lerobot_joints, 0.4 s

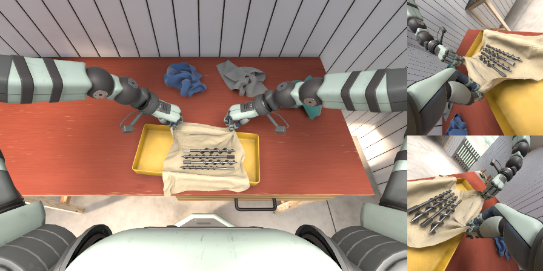R joints 110 38 35 102 -1 -28 -102, 451 -95 945, -5 21 -98, 5 98 21, 0, tips 10 34 105, 18 41 105, 2 42 105, -11 39 102. L joints 116 36 39 109 14 -18 -109, 451 101 956, 11 0 -99, 5 100 0, 0, tips 11 -34 104, 19 -41 105, 3 -42 106, -11 -38 102. Torso joints 802. Base. Head 0 62. Camera 120 0 1516, 47 0 -88, 0 -100 0
{"right_j1.pos": 110.0, "right_j2.pos": 37.9, "right_j3.pos": 35.3, "right_j4.pos": 101.9, "right_j5.pos": -1.0, "right_j6.pos": -28.3, "right_j7.pos": -101.6, "right_grip.pos": 0, "right_thumb_x.pos": 10.4, "right_thumb_y.pos": 33.6, "right_thumb_z.pos": 105.4, "right_index_x.pos": 18.5, "right_index_y.pos": 40.9, "right_index_z.pos": 105.2, "right_middle_x.pos": 1.9, "right_middle_y.pos": 42.3, "right_middle_z.pos": 105.4, "right_ring_x.pos": -10.8, "right_ring_y.pos": 38.5, "right_ring_z.pos": 102.3, "left_j1.pos": 116.0, "left_j2.pos": 36.4, "left_j3.pos": 39.2, "left_j4.pos": 109.1, "left_j5.pos": 13.7, "left_j6.pos": -17.9, "left_j7.pos": -109.4, "left_grip.pos": 0, "left_thumb_x.pos": 10.8, "left_thumb_y.pos": -34.1, "left_thumb_z.pos": 104.2, "left_index_x.pos": 18.5, "left_index_y.pos": -40.5, "left_index_z.pos": 105.0, "left_middle_x.pos": 2.5, "left_middle_y.pos": -42.2, "left_middle_z.pos": 105.9, "left_ring_x.pos": -10.9, "left_ring_y.pos": -38.4, "left_ring_z.pos": 102.4, "t1.pos": 802.2, "forward.pos": 0.0, "left.pos": 0.0, "turn_left.pos": 0.0, "pan.pos": 0.1, "tilt.pos": 62.0}

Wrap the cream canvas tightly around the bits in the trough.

{"right_j1.pos": 113.6, "right_j2.pos": 40.7, "right_j3.pos": 33.3, "right_j4.pos": 109.8, "right_j5.pos": -0.7, "right_j6.pos": -22.6, "right_j7.pos": -104.3, "right_grip.pos": 0, "right_thumb_x.pos": 19.0, "right_thumb_y.pos": 77.3, "right_thumb_z.pos": 77.2, "right_index_x.pos": 13.7, "right_index_y.pos": 15.9, "right_index_z.pos": 90.4, "right_middle_x.pos": 4.8, "right_middle_y.pos": 30.5, "right_middle_z.pos": 98.5, "right_ring_x.pos": -10.8, "right_ring_y.pos": 38.4, "right_ring_z.pos": 102.3, "left_j1.pos": 118.8, "left_j2.pos": 38.9, "left_j3.pos": 38.2, "left_j4.pos": 116.4, "left_j5.pos": 14.1, "left_j6.pos": -13.0, "left_j7.pos": -109.3, "left_grip.pos": 1, "left_thumb_x.pos": 19.1, "left_thumb_y.pos": -72.7, "left_thumb_z.pos": 78.6, "left_index_x.pos": 13.4, "left_index_y.pos": -15.8, "left_index_z.pos": 90.1, "left_middle_x.pos": 4.2, "left_middle_y.pos": -28.4, "left_middle_z.pos": 97.4, "left_ring_x.pos": -10.9, "left_ring_y.pos": -38.4, "left_ring_z.pos": 102.3, "t1.pos": 802.2, "forward.pos": 0.0, "left.pos": -0.1, "turn_left.pos": 0.0, "pan.pos": 0.2, "tilt.pos": 61.9}
